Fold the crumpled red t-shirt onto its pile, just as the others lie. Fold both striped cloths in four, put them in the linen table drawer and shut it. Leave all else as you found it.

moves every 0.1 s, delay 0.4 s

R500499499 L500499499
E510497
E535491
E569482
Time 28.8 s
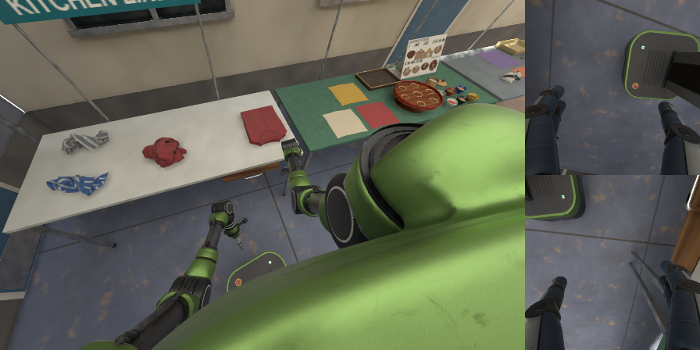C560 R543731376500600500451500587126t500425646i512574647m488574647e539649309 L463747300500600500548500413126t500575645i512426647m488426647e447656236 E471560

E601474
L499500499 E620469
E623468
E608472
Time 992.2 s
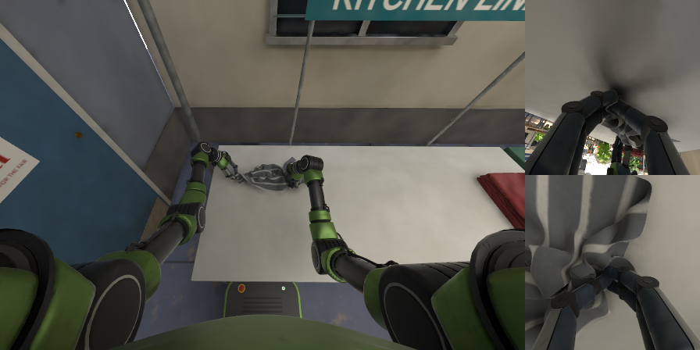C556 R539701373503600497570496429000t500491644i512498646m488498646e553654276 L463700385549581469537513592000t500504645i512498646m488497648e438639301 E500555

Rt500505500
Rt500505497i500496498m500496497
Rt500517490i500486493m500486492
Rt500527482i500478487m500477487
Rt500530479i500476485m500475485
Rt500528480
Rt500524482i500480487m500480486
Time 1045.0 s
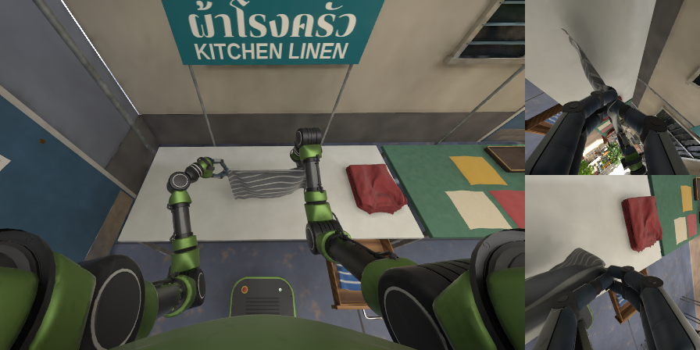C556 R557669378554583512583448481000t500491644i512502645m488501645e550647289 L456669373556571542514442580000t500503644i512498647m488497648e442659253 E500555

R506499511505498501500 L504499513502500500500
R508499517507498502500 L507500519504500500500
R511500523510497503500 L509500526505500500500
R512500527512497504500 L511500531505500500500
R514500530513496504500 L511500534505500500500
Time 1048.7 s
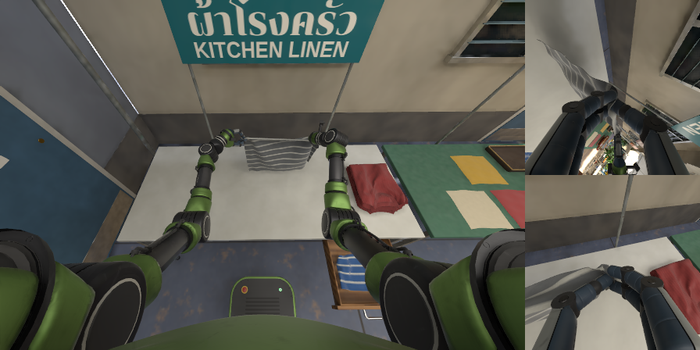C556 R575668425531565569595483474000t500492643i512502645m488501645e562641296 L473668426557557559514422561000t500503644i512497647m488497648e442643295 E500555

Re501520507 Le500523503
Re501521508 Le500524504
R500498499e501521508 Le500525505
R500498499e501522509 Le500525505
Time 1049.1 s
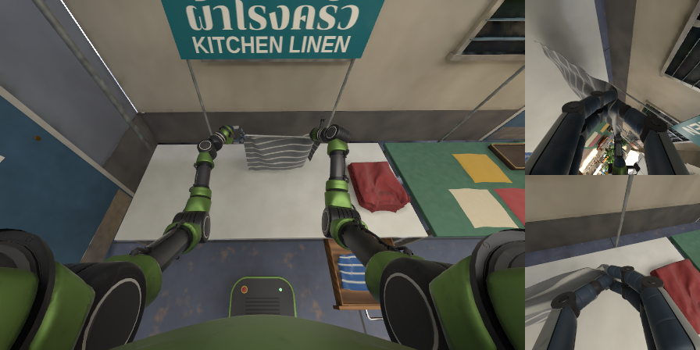C556 R575662425531565570595483474000t500492643i512502645m488501645e562640297 L473662426557557559514422561000t500504645i512497647m488496649e442643295 E500555

Re501522509 L499498499e500525506
Re501521510 Le500525506
Re501521510 Le500524507
Re501520510 Le500524507
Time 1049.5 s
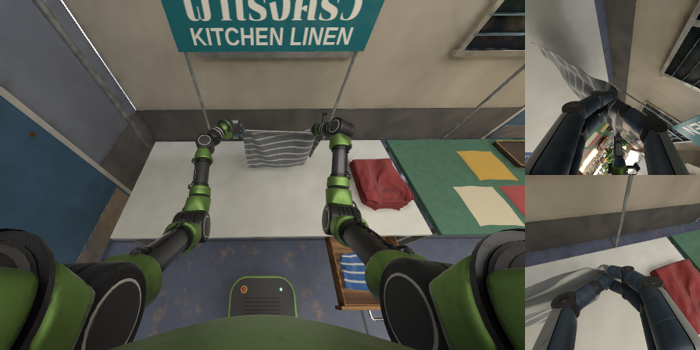C556 R575653425531565569595483474000t500492643i512502645m488501645e563639299 L473654426557557559514422561000t500504645i512497647m488496649e442642295 E500555

Re501520510 Le500524507
Re501520511 Le500523508
R500499499e501519511 Le500523508
Re501518511 Le500522509
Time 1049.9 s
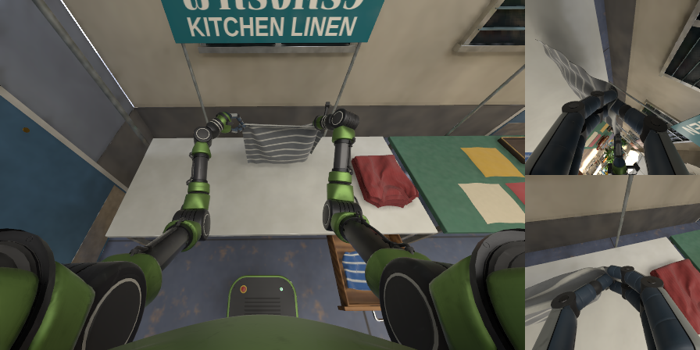C556 R575644425531565570595483474000t500492643i512502645m488501645e563637302 L473644426557557559514422561000t500504645i512497647m488496649e442641296 E500555

Re501516510 Le500520508
Re501514509 L500500498e500517507
Re501511507 Le500514507
Re501509506 Le500511506
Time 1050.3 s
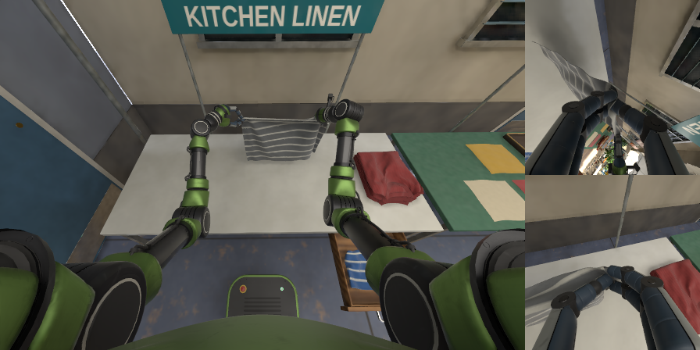C556 R575635425531565570595483474000t500492643i512502645m488501645e563634305 L473635426557557559514422561000t500504645i512497647m488496649e442640298 E500555

hold
R500500499e500505504 Le500506504
L499500499
hold
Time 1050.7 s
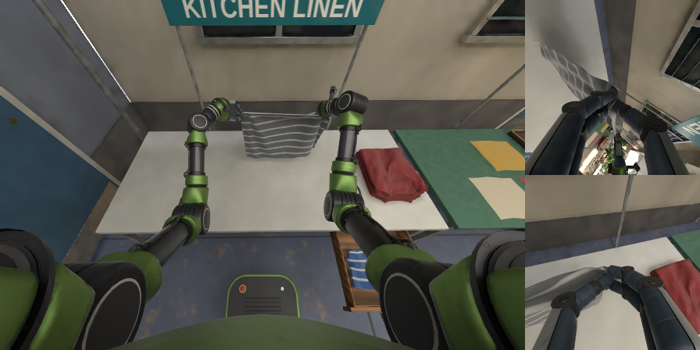C556 R575628425531565569595483474000t500492643i512502645m488501645e564632307 L473628426557557559514422561000t500504645i512497647m488496649e442639300 E500555

hold
hold
hold
hold
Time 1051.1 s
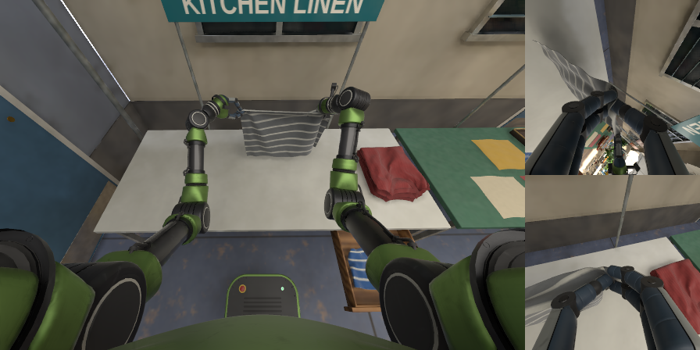C556 R575625425531565569595483474000t500492643i512502645m488501645e564631309 L473625426557557559514422561000t500504645i512497647m488496649e442639301 E500555

hold
hold
R500501498 L499501497
R499504497 L498504497
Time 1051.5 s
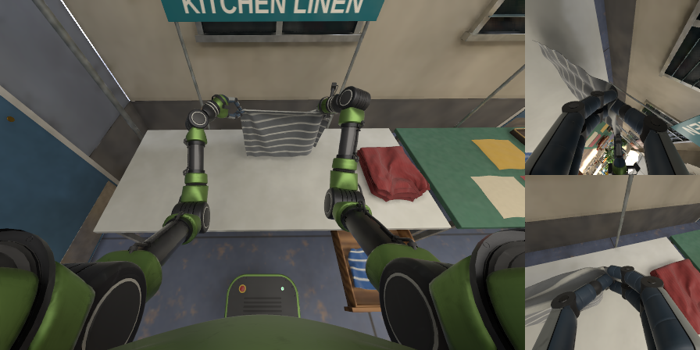C556 R575625425531565569595483474000t500492643i512502645m488501645e564631309 L473625426557557559514422561000t500504645i512497647m488496649e442639301 E500555

R497509496 L497508495
R496513494501500500500 L495512494
R494517493 L493517493
R492519491 L491519492
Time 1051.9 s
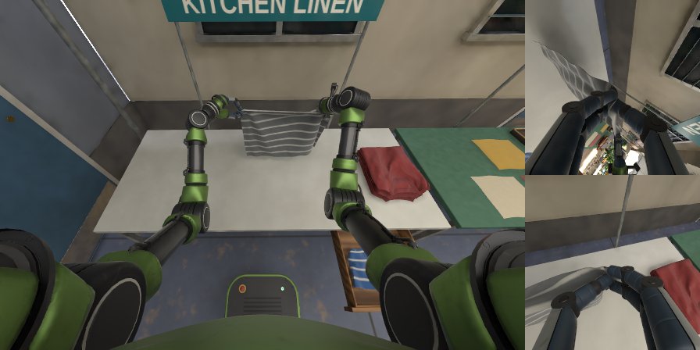C556 R575625425531565569595483474000t500492643i512502645m488501645e564631309 L473626426557557559514422561000t500504645i512497647m488496649e442639301 E500555

R489520490 L489519490
R487518488 L487518488
R485515486499500499500 L484514486
R483513485 L482512485
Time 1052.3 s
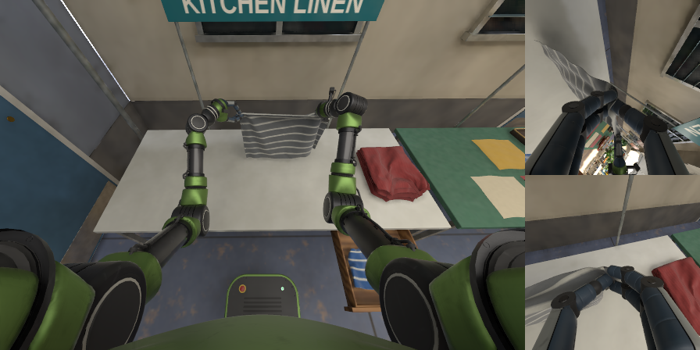C556 R574630424531565570595483474000t500492643i512502645m488501645e563634306 L472630424557557559514422561000t500504645i512497647m488496649e441641299 E500555

R481511484498500500500 L481511484
R481511484 L480510483
R481511483498501500500 L481511483
R483511483498501500500 L482511482
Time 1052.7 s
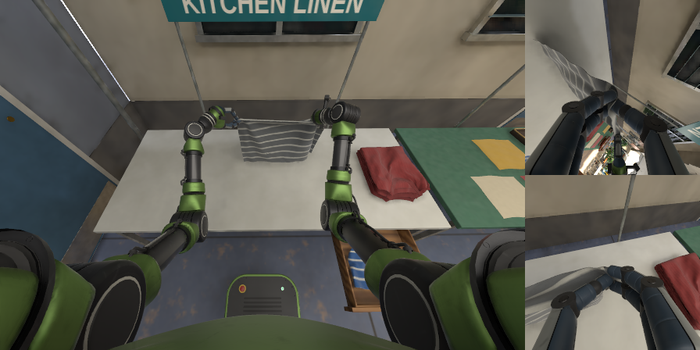C556 R570635420531565570595482474000t500492643i512502645m488501645e561638302 L468636421557557559514422561000t500504645i512497647m488496649e440643295 E500555

R484512482498500500500 L484512481
R486513481498500500500 L485512481499500500500
R488513480498500500500 L487514480
R489514479498500500500 L488514480499500500500
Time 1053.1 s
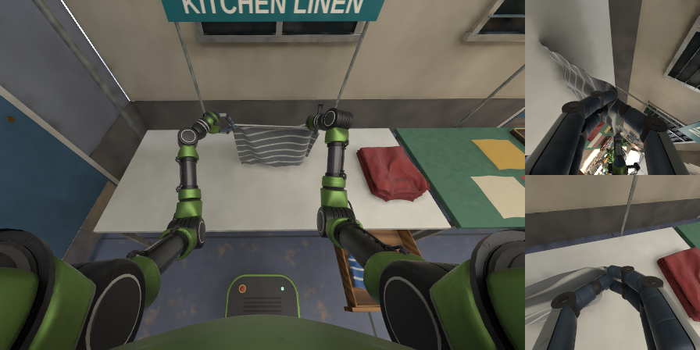C556 R564639416531566568595482474000t500492643i512502645m488501645e558641298 L462639416557557559514422561000t500504645i512497647m488496649e438646291 E500555

R489514479498500500500 L489515479499500500500
R489515479497500500500 L489514479499500500500
R490514479 L489514479498500500500
R490514480498500500500 L489514479
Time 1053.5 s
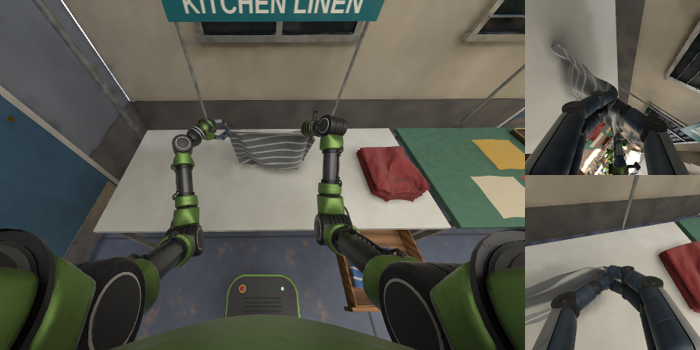C556 R559643410531568567595481474000t500492643i512502645m488501645e556645293 L457643411557557559514422561000t500504645i512497647m488496649e437649285 E500555

R491513481498500500500 L490513480
R492512483498500500500 L491511483
R494509487 L493509486499500500500
R496506490 L495506490
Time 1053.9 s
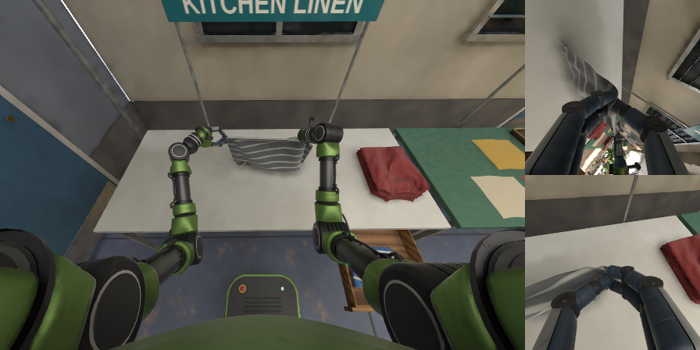C556 R556648404531569565595481475000t500492643i512502645m488501645e555648288 L454648404557558558514423563000t500504645i512497647m488496649e436652280 E500555

R497504494499500500500
hold
hold
hold
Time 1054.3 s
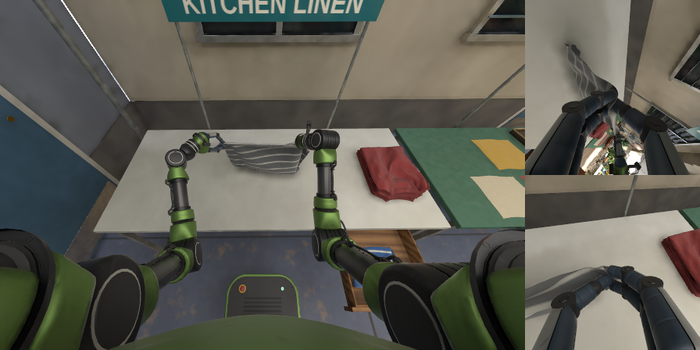C556 R553652399531571564595480475000t500492643i512501645m488501645e554650284 L451652400557559558514424563000t500504645i512497647m488496649e436654275 E500555

hold
hold
R501499499
L500499498
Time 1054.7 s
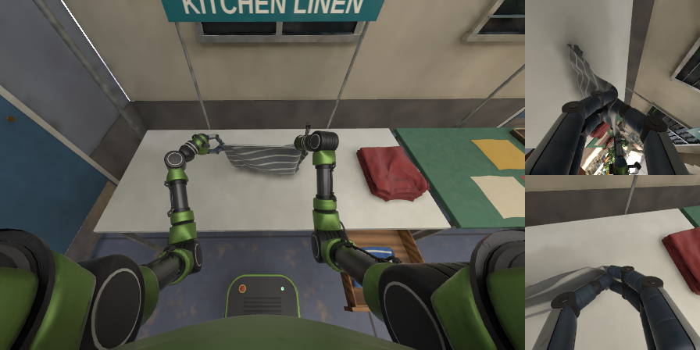C556 R552653398531571563595480476000t500492643i512501645m488501645e554651282 L451653399557559557514424564000t500504645i512497647m488496649e436654274 E500555

R501501497 L500501497
R501504494499500500500 L500504494
R500509490498500500500 L499509490499500500500
R500514486496500501500 L498514486
R500519482495500501500 L498519481498500500500
R500523478494500501500 L498523478498500500500
R500525476494501500500 L498525476497500500500t500484492i500514493m500517491
R500526476493501500500 L497526475497500500500t500481489i500516491m500520489
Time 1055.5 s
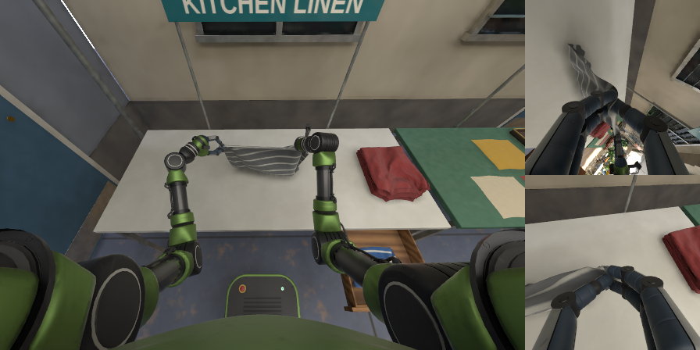C556 R552655396531572562595480476000t500492643i512501645m488501645e554651281 L450655397557559557514424564000t500504645i512497647m488496649e437655272 E500555

R500527476493500500500 L497526475497500500500t500478487i500519490m500522487
R500526476493500500500 L497526475497500500500t500475484i500521488m500525485
R500527476493500500500 L497527475t500473482i500523486m500527483
R500526476492500500500 L498526475497500500500t500470479i500525484m500529481
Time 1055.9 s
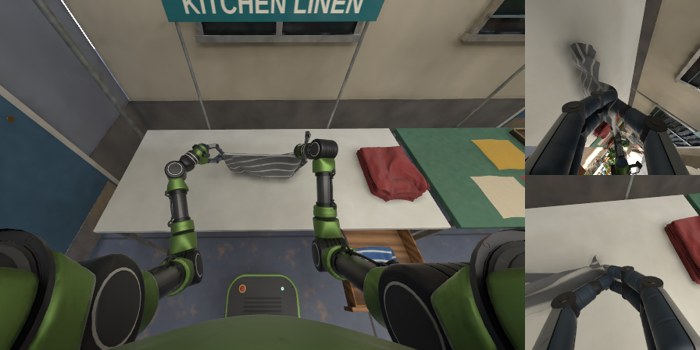C556 R552662390530576557595479477000t500492643i512501645m488501645e554653277 L450662391557561556514426566000t500503645i512497647m488496649e438656266 E500555

R500527475492500501500 L498527475
R501526475492500501500 L498526475497500500500
R501527475491500501500 L498527475
R501526476491500500500 L499526475497500500500
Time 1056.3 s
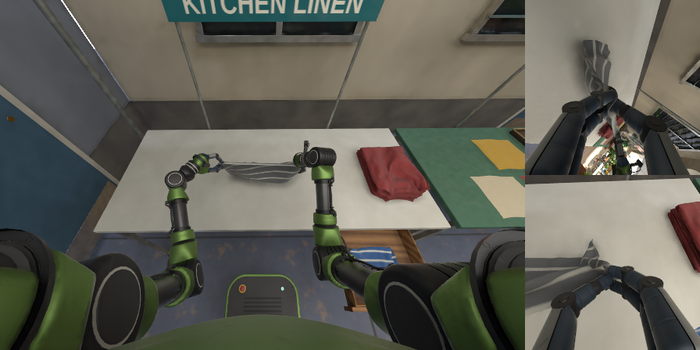C556 R552671383530580551595478479000t500492644i512501645m488501645e554655271 L449671383557562554514428568000t500503644i512497647m488497648e439658259 E500555

R501527476491500500500 L499527475
R502527476491500500500 L499527475497500500500
R502527476490500500500 L499527475497500500500
R502527476490500500500 L499526475497500500500
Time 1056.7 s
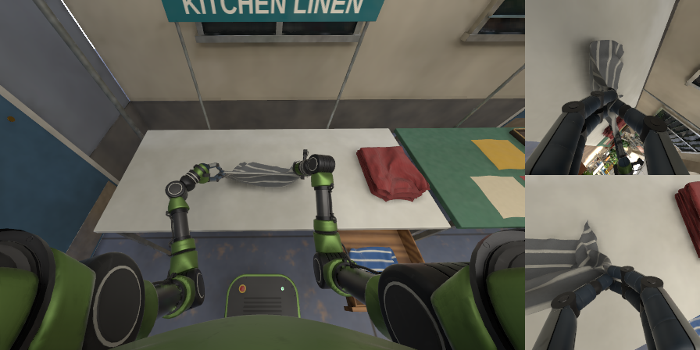C556 R552679375529585544595477481000t500492644i512501645m488501645e554657266 L449679376557564552514430570000t500503644i512497647m488497648e441659253 E500555

R501527476489500501500 L499527475
R501527477488501501500 L499527476498500500500
R501527477487501501500 L499527476497500500500
R502527478485500501500 L499527477
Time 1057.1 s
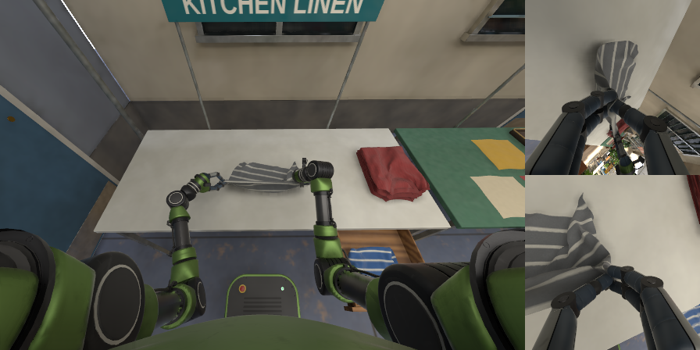C556 R552688368529589535596476483000t500492644i512501645m488501645e554658262 L449688368557565550514432572000t500503644i512497647m488497648e443660247 E500555

R502525480486500501500 L499525478497500500500
R502523482487500501500 L499523481
R501518486489500500500 L499518485
R501513489492500500500 L499513489
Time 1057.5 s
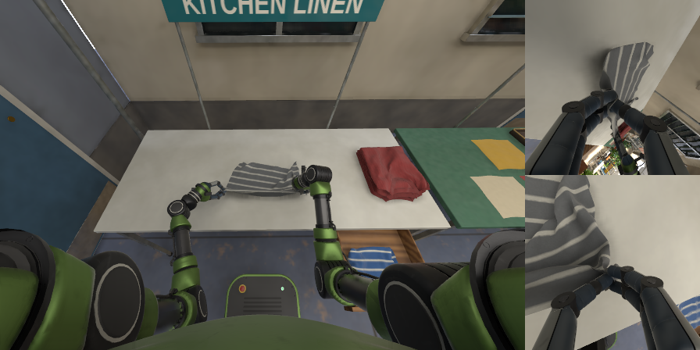C556 R552697360528593523596475486000t500492643i512501645m488501645e554658260 L448697361557567548514434574000t500503644i512497647m488497648e445660241 E500555

L499507493499500500500
hold
hold
hold
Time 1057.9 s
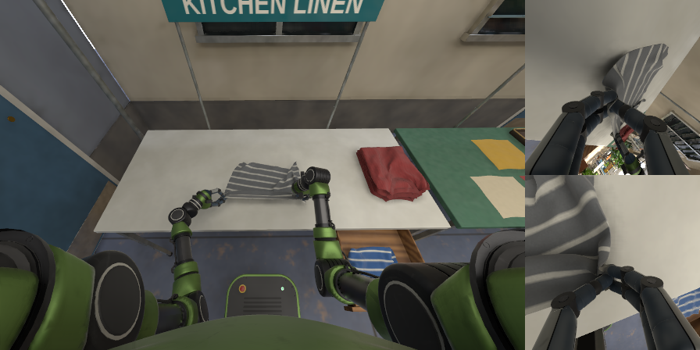C556 R552704355527596510596474490000t500492643i512502646m488501645e554658261 L448704355557567547514436575000t500503644i512497647m488497648e446659238 E500555

hold
hold
hold
hold
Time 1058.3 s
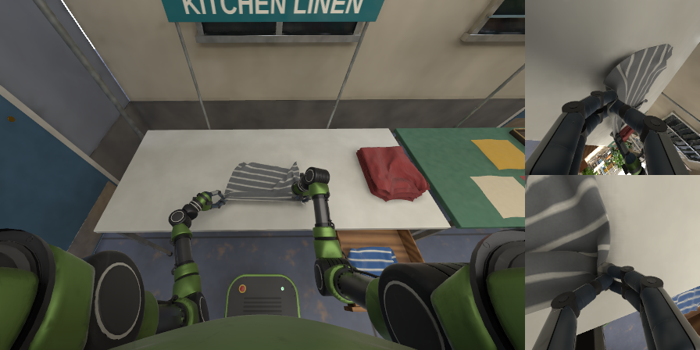C556 R552705354527596507596474490000t500492643i512502646m488501645e554658262 L448705354557568546514436576000t500503644i512497647m488497648e447659237 E500555

hold
B499500500
B491500500
B477500499
B461500499
B450500499
B446500499
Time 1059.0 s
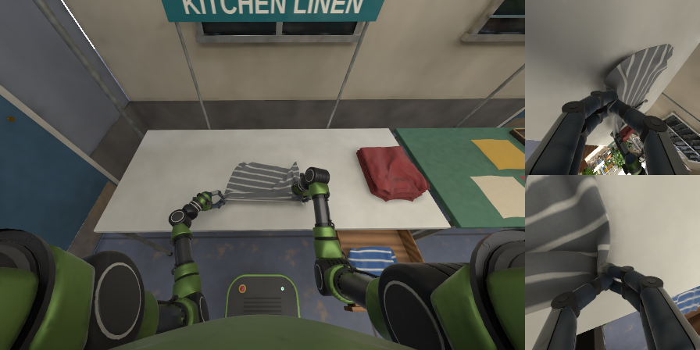C556 R552705353527596507596474490000t500492643i512502646m488501645e554658262 L448706354557568546514437576000t500503644i512497647m488497648e447659237 E500555

B448500498
B457500498
B470499499
B487499500
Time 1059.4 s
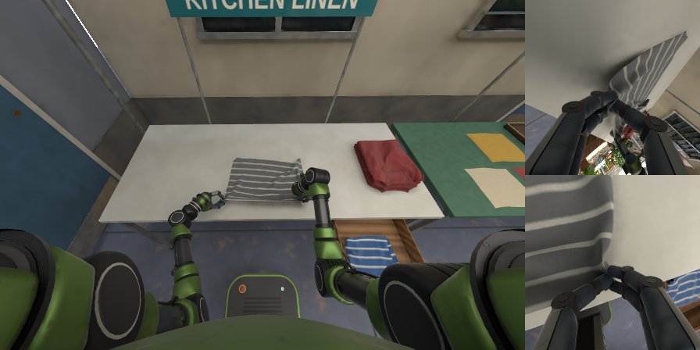C556 R552705352527596507596474490000t500492643i512502646m488501645e554658263 L448705353557568546514436576000t500503644i512497647m488497648e447659238 E500555

hold
hold
hold
hold
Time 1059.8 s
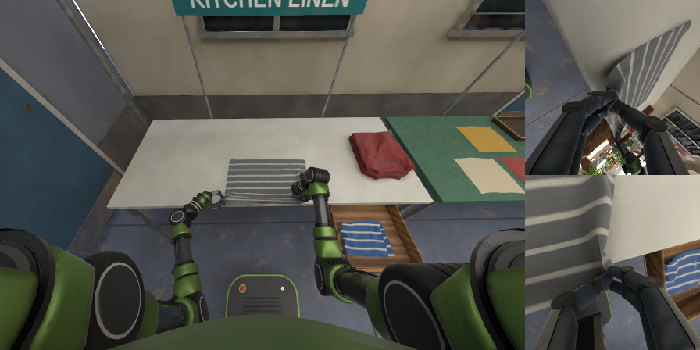C555 R552705355527596508596474490000t500492643i512502646m488501645e554658265 L449705355557568547514436576000t500503644i512497647m488497648e447660240 E500555

hold
hold
hold
hold
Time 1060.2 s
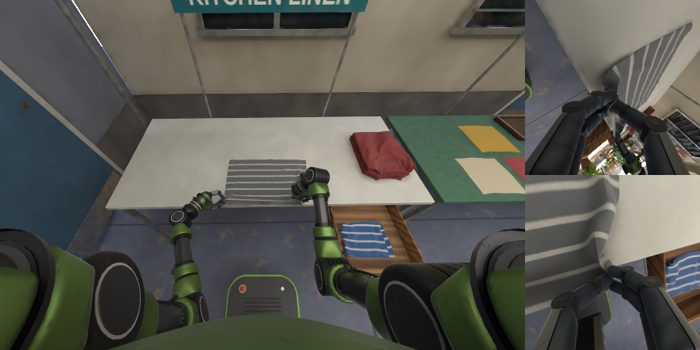C556 R552705353527596507596474490000t500492643i512502646m488501645e554658261 L448706353557568546514437576000t500503644i512497647m488497648e447659236 E500555

L499499501
hold
hold
hold
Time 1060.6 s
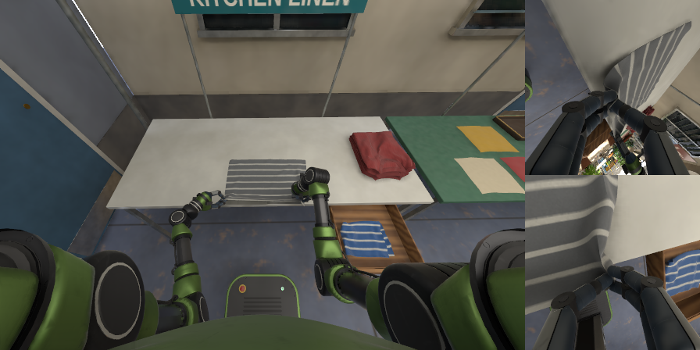C555 R552705354527596507596474490000t500492643i512502646m488501645e554658262 L448705354557568546514436576000t500503644i512497647m488497648e447659237 E500555

hold
R500500499 L500500499
R500501499500500501500t500525485i500480488m500482489 L500500498t500474482i500522486m500525484
R501503497500499504500t500510494i500496496m500498497 L500502496t500491492i500505494m500507493
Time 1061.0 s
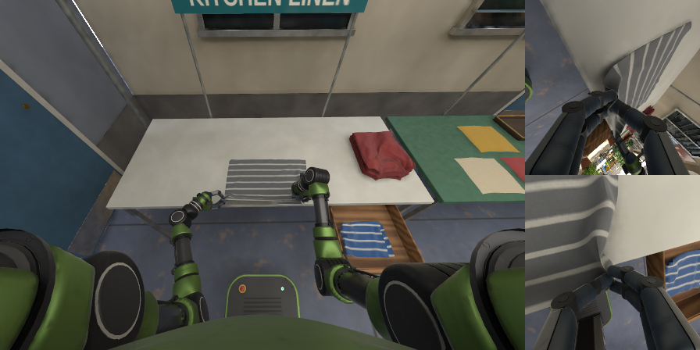C556 R552705354527596507596474490000t500492643i512502646m488501645e554658262 L448705354557568546514437576000t500503644i512497647m488497648e447659237 E500555

R502504495500499506500t500489500i500517500m500518501 L500504494t500515500i500484499m500486498
R502506493500499507500t500480502i500525501m500522502 L500505492t500523502i500476501m500482499
R501506492500499507500t500477503i500526501m500527502 L500506491t500528503i500475502m500476500
R501507492500499508500t500487502i500515501m500516501 L500507491t500517501i500485501m500484500
R500507492501499508500i500505500m500507500 L500507491t500506500i500494500m500492500
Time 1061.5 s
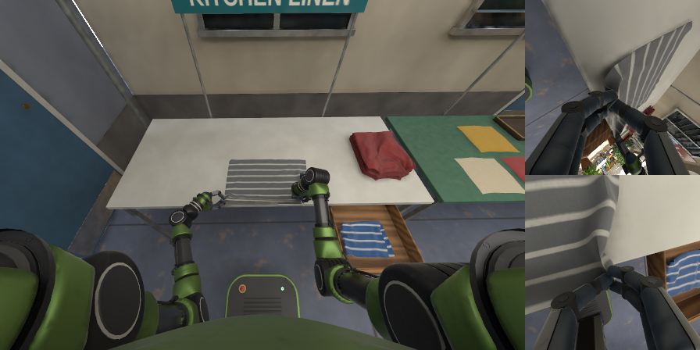C556 R551705353525596507596475491000t500492643i512503646m488501645e554658262 L449706353557568546514436576000t500503644i512497646m488496648e447659236 E500555

R501507491501500508500t500501500 L500507491i500499500
R501506491501500508500t500501500i500499500 L500507492
R501506491500499508500 L500507492
R501506491500499508500 L500507492
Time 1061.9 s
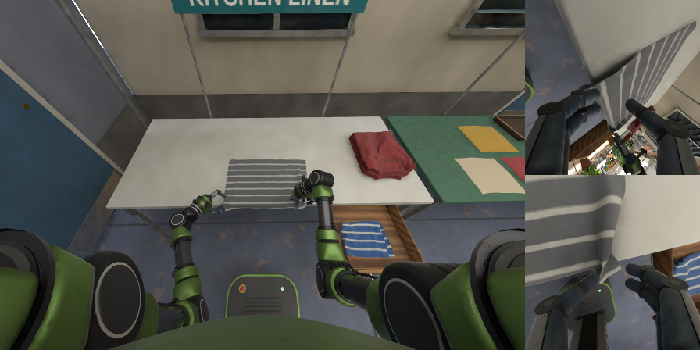C556 R552708351518598507598483492040t500471645i512528647m488527647e555658260 L448708351557568547514436576039t500529645i512473647m488474647e448659235 E500555

R501507491501499508500 L500507491
R501506492501500507500 L500506492
hold
hold
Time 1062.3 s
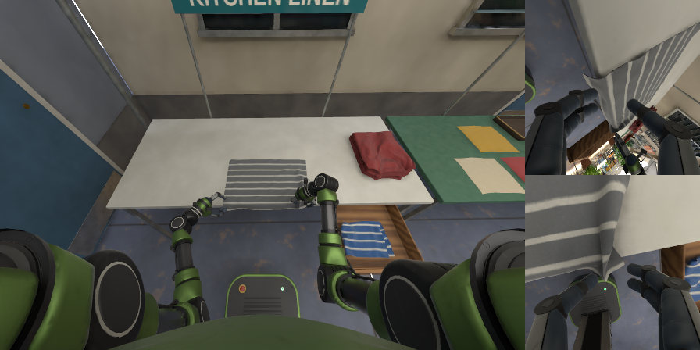C556 R552710349509599508599492492040t500471646i512528647m488528647e556659257 L448710349557568546514436576041t500529645i512471647m488472647e448659234 E500555

hold
hold
hold
hold
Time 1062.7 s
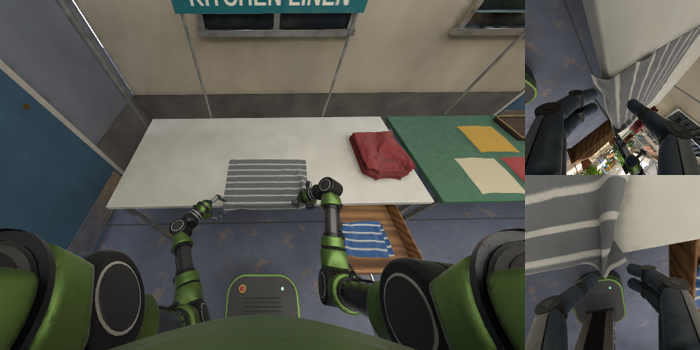C556 R552712347501600509600499493040t500471646i512528647m488528647e556659255 L448712347557568546514436576041t500529645i512471647m488472647e449659233 E500555

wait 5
R500496499t500497500i500502500m500502500 L498496497t500502500i500498500m500498500
R501492498 L496492496
R502484498t500498500i500502500 L493486493m500498500
R503478497500502500500 L490481493499500501500
R504474499499505500500 L490477495498500503500
R505473501499509500500 L491475498496500504500
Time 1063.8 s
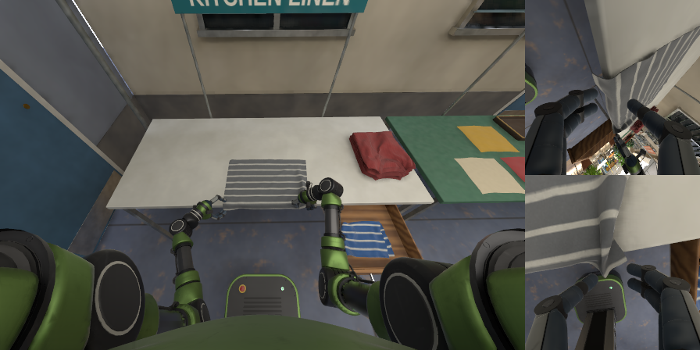C556 R552712346501600509600500493041t500470646i512528647m488529647e556659255 L448712346557568546514436576041t500530645i512471647m488472647e449659233 E500555

R506476505499514501500 L495476505494500506500
R507481507499518501500 L499479511493499508500
R507484509499521501500 L502481517492499510500
R507487510498522500500 L504482519491499511500
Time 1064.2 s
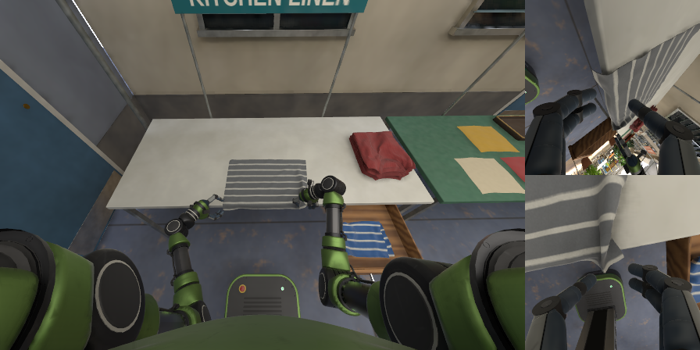C556 R552706346501600509600500491044t500469646i512530647m488530647e556659254 L446707345556569546515437576044t500531645i512470647m488470647e450659231 E500555

R507487511498523500500 L505482521491499511500
R507487512499523500500 L505482521490499511500
R507487512499524501500 L505483521490499511500
R507488512499524501500 L505483521490499511500
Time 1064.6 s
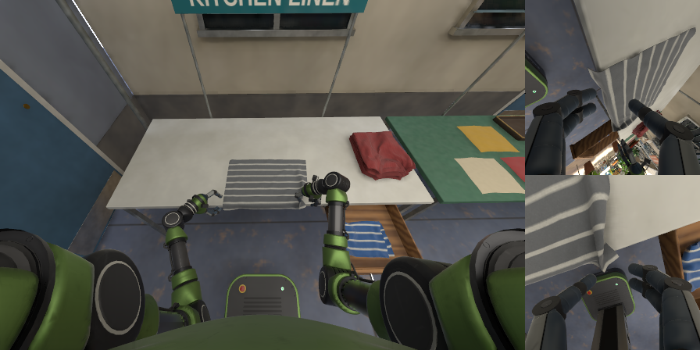C556 R555700348501600507597501474045t500469646i512530647m488530647e556659255 L445701347550576541519444581045t500531645i512470647m488470647e449659232 E500555

R507489511499524501500 L506485520491499511500
R506490511499524500500 L507486519491499511500
R506492510499523500500 L508489518491499511500
R506493510499523500500 L509492517490499511500
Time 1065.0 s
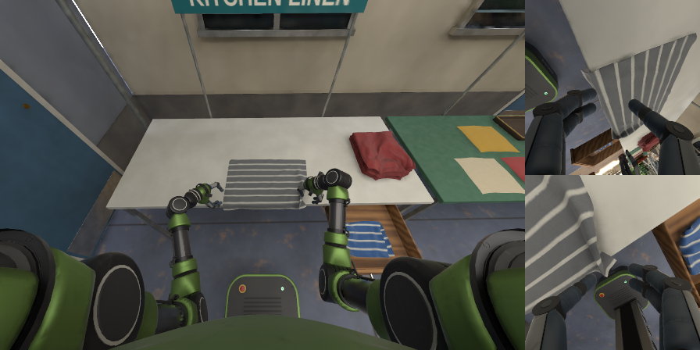C556 R557696352503600504587500450045t500469646i512530647m488530647e557659257 L446696354540586532524456586045t500531645i512470647m488470647e446659238 E500555

R506495510499523501500 L510495517490499511500
R506496510499524501500 L511496517490499511500
R506497510498524501500 L511497516490499511500
R505496509498524500500 L512497516490499511500
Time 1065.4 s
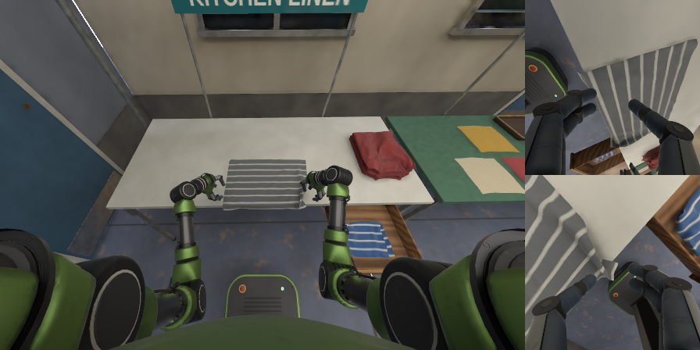C556 R559693355503600502571500429045t500469646i512530647m488530647e557658259 L448692360529593523528468591045t500531645i512470647m488470647e443660247 E500555

R505496509499523500500 L512497516491499511500
R505496509499523500500 L512497515491500511500
R505497509499522500500 L510498514491500510500
R505497508499519500500 L509498513492500509500
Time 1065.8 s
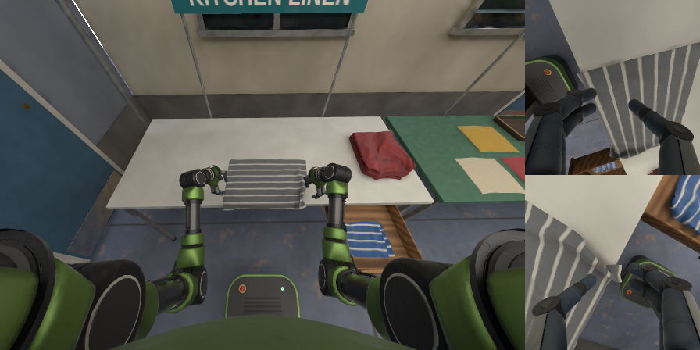C556 R561692359502600500550499414045t500469646i512530647m488530647e557658261 L451691365518598513530482594045t500531645i512470647m488470647e443659257 E500555

R504498506499515500500 L507498510494499507500
R502498504500511500500 L505498507496500505500
hold
R500499500500503500500
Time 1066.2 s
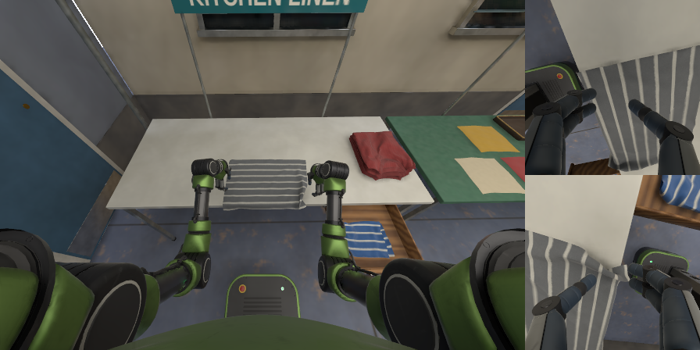C556 R563691362501600497527497404045t500469646i512530647m488530647e557657263 L454690370506600503531496595045t500531645i512470647m488470647e444656268 E500555

R500499499
hold
hold
B504499502
